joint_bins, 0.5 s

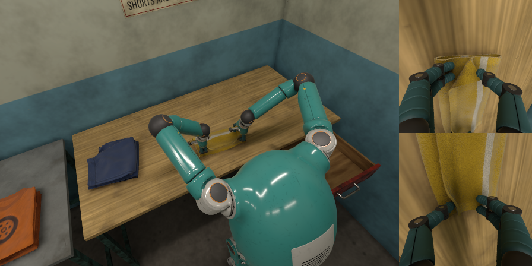R joints 114 59 -110 119 65 -60 101, 492 -155 846, 36 -4 -93, 93 -11 36, 40, tips 0 -29 145, 12 28 146, -12 28 147. L joints 127 43 -125 108 -105 42 92, 522 86 844, 36 -4 -93, 93 -11 36, 40, tips 0 29 145, 12 -28 147, -12 -28 146. Torso joints 441. Base. Camera -265 380 1871, 63 -24 -73, -43 -90 -8

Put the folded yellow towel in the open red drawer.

129 128 129 127 134 128 124 82 128 128 128 128 128 128 128 128 128 129 127 128 128 132 129 125 82 128 128 128 128 128 128 128 128 128 128 128 128 128
